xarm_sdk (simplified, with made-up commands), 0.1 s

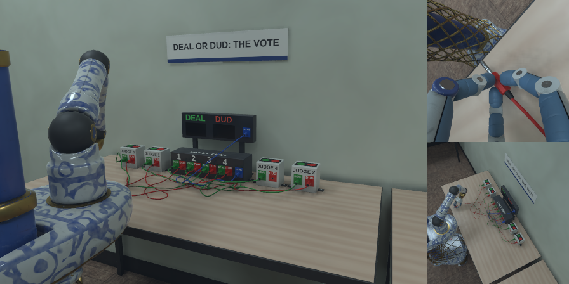R 291 267 42, -61 -14 -78, 76 16 -63, 10, tips 0 -12 144, 13 4 144, -12 4 144. Base. Camera -574 -703 489, 88 43 -21, 43 -90 -2
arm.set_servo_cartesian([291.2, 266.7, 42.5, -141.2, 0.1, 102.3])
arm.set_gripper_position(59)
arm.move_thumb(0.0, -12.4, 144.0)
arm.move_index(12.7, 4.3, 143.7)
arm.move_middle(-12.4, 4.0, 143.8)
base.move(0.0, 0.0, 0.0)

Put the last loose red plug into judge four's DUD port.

arm.set_servo_cartesian([301.8, 243.1, 66.9, -142.3, 0.3, 106.4])
arm.set_gripper_position(0)
arm.move_thumb(0.0, -11.8, 143.5)
arm.move_index(2.2, 2.3, 138.7)
arm.move_middle(-2.4, 2.0, 138.8)
base.move(0.1, 0.0, 0.0)
